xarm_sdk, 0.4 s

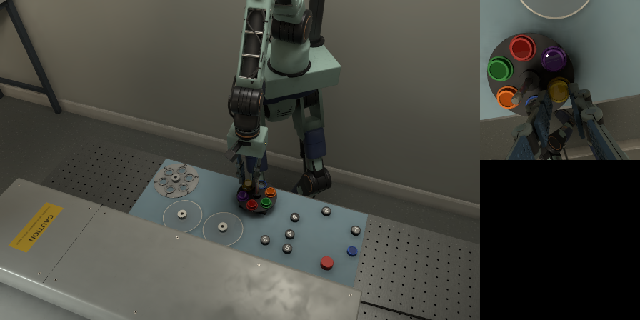R 407 -266 61, 0 0 -100, -54 -84 0, 24. Camera 1124 -484 941, -66 18 -73, 29 96 -2
arm.set_servo_cartesian([406.7, -266.2, 61.3, -179.8, -0.2, -32.8])
arm.set_gripper_position(150)

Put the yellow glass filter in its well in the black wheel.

arm.set_servo_cartesian([405.9, -265.8, 52.9, -179.6, -0.2, -32.4])
arm.set_gripper_position(213)
